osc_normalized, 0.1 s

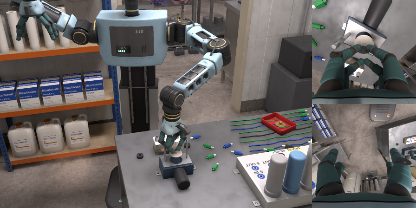R 363 -330 490, 0 0 -100, 0 100 0, 112, tips 19 -66 131, 19 66 131, -19 66 131, -19 -66 131. L 544 180 104, -1 1 -100, 65 -76 -1, 9, tips 18 12 131, 19 -13 131, -19 -6 128, -19 7 128. Base. Camera 1599 171 908, -86 -4 -50, -3 100 -2

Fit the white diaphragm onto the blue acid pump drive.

[0.000, 0.000, 0.000, 0.000, 0.000, 0.000, -1.00, 0.000, 0.000, 0.000, 0.000, 0.000, 0.000, 0.000, 0.000, 0.000, 0.000, 0.000, 0.000, 0.001, 0.000, -0.007, 0.000, 0.000, 0.000, 1.00, 0.000, 0.000, 0.000, 0.000, 0.000, 0.000, 0.000, 0.000, 0.000, 0.000, 0.000, 0.000, 0.000, 0.000, 0.000]
